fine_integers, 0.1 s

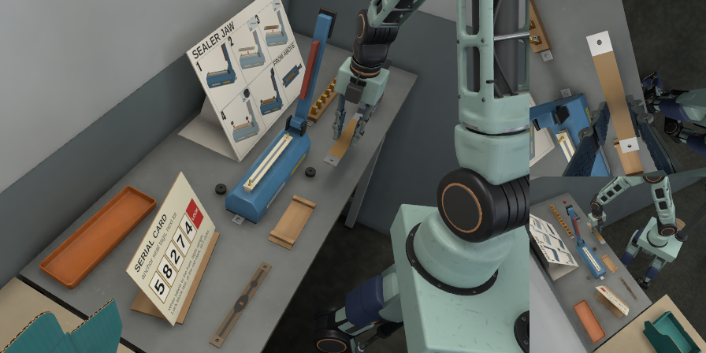R 164 -388 122, 0 -1 -100, -91 42 0, 31. Base. Camera 359 462 841, -1 -69 -72, -99 -7 8
16372,-38821,12162,16851,-26435,105,3075,0,0,0

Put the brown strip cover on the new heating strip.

20036,-35701,12902,16874,-26427,-29,2113,-11,27,0
